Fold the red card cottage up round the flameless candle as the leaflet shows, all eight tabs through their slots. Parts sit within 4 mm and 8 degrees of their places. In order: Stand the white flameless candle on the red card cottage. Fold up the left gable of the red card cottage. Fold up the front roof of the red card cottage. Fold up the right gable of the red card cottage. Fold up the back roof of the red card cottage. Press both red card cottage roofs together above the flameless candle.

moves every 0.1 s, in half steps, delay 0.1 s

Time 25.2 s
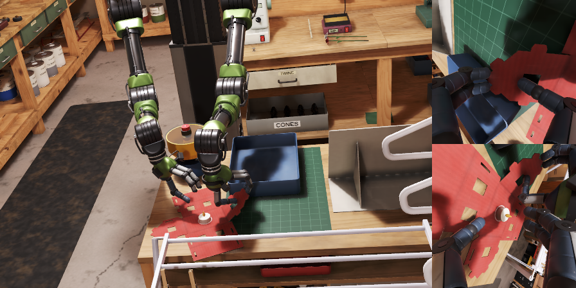C529 R442751637564561454550421464060t500461645i512538647m488538647e401711742 L484756630556581514421558480037t500528629i512473631m488474631e483700710

R499498502 L514520505491500533500
L509514504494500525500
L505508504
hold
L499500504499500502500
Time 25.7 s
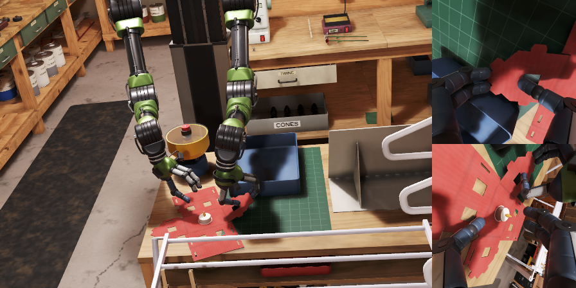C529 R442751637564561454550421465060t500461645i512538647m488538647e401711742 L486760630539592510411540477037t500528629i512473631m488474631e491706715

hold
hold
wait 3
R502498501
hold
hold
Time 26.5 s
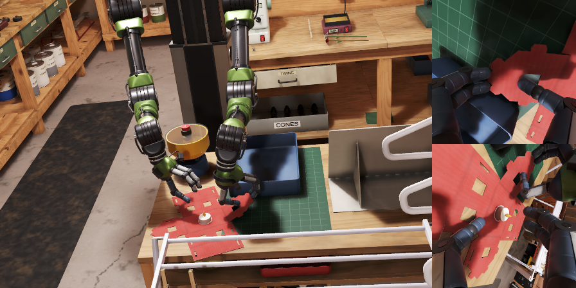C529 R442751637564561454550421464060t500461645i512538647m488538647e401711741 L486760630539592509411540477037t500528629i512473631m488474631e491707715

hold
Lt500493497i500506498m500506498
Lt500498499i500502499m500502499
Lt500501500i500499500m500499500
Lt500502500i500498500m500498500
Lt500503500i500496500m500496500
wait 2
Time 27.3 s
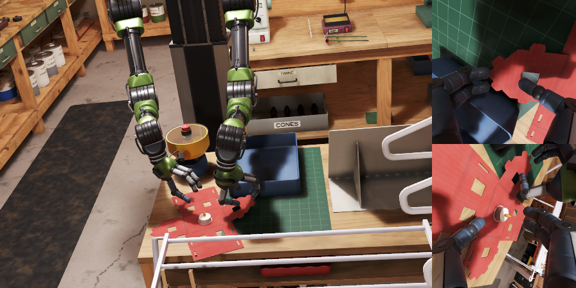C529 R443751637564561454550421465060t500461645i512538647m488538647e401711741 L486760630539592509411540477041t500530629i512472631m488472631e491707715

hold
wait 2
R513508507 L493484500
R526518509 L490472500499500502500
R538528513 L499474502489502512500
R539528514 L514486508481506523500
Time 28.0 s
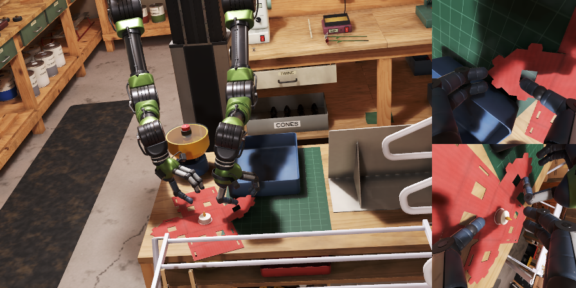C529 R445753637564561454550421464060t500461645i512538647m488538647e402711742 L485757630538592509411539477044t500531629i512470631m488470631e491707715

R529522511500500500500 L526498512472508532500
L526502512469508536500
R505506504 L522504511467506535500
R499504502 L516508509469506536500
R496504502 L510512507469506536500
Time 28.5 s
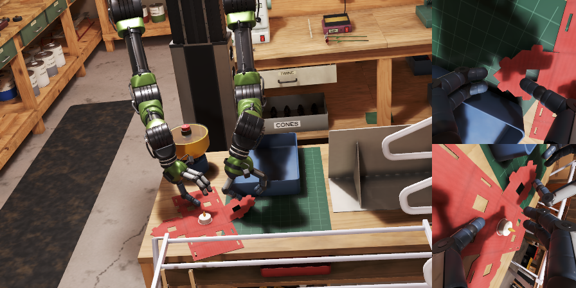C529 R450757639564562454550421464060t500461645i512538647m488538647e404711743 L489757631516598488404513476044t500531629i512470631m488470631e498716726

R496504502 L504518505469508536500
R498504503 L498524503467508535500
L495526504468506534500
R500504503 L495520504477504525500
hold
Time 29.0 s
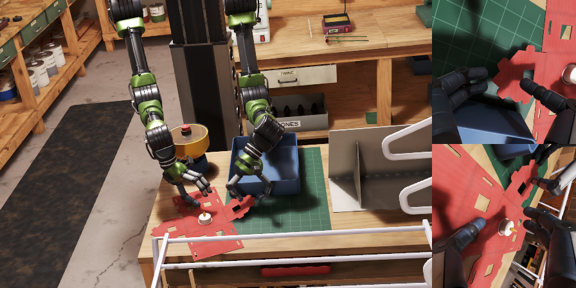C529 R450758639564562454550421464058t500462645i512538647m488538647e404711743 L489762631490593465403483482044t500531629i512470631m488470631e503723738

Rt500498501
Rt500497501
R499500502
Rt500496501
Rt500495500
hold
Rt500495500 L497500500
hold
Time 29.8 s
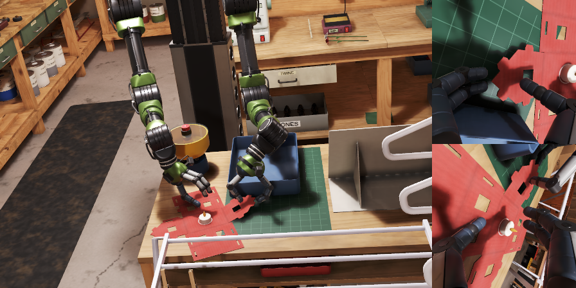C529 R450758639564562454550421464058t500462645i512538647m488538647e404711743 L488763631487592462404479483044t500531629i512470631m488470631e503724741

Rt500495501
Rt500494501 L499498502
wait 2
Rt500494500 L482496494500502497500t500495500i500505500m500505500
L469494488501502496500
L465488487i500505500m500505500
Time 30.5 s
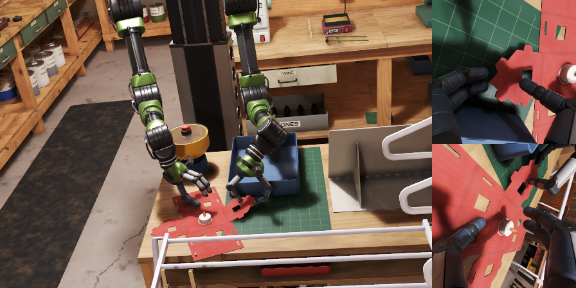C529 R450758639564562454550421464059t500462646i512538647m488538647e404711742 L487763630487592462404479483040t500529629i512472631m488472631e503724741

Rt500493500 L474482491t500495500i500505500m500505500
L481476496i500505500m500505500
L482470497t500496500i500505500m500505500
L481464499501500498500t500496500i500505500m500505500
L480464498501498496500t500496501i500505500m500505500
